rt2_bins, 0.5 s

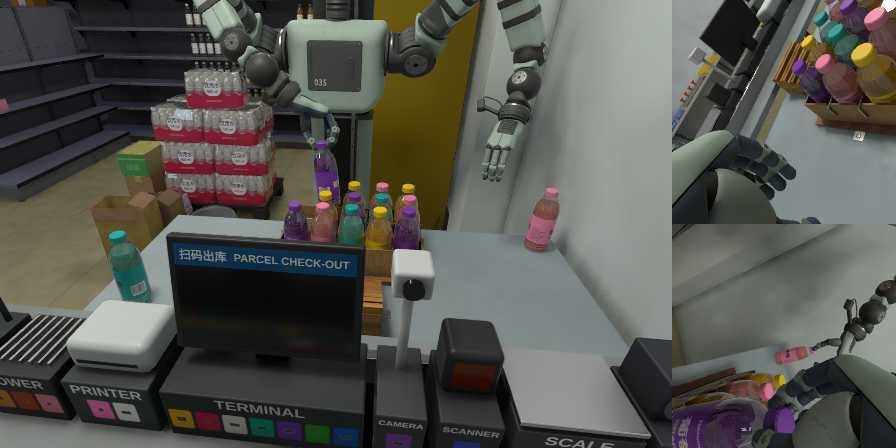R 355 -1 196, 25 22 -94, -36 93 12, 18, tips 13 25 104, 18 54 105, 3 57 106, -10 50 102. L 354 387 147, 0 0 -100, -90 44 0, 35, tips 13 -15 104, 18 -63 105, 3 -64 105, -11 -64 103. Base. Camera 1199 130 468, -86 -10 -49, -12 99 0

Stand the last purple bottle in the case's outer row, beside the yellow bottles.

0 128 128 128 128 128 128 243 128 128 128 128 128 128 128 128 128 128 128 128 126 175 127 127 128 201 141 128 128 128 128 128 128 128 128 128 128 128 128 128 128 128
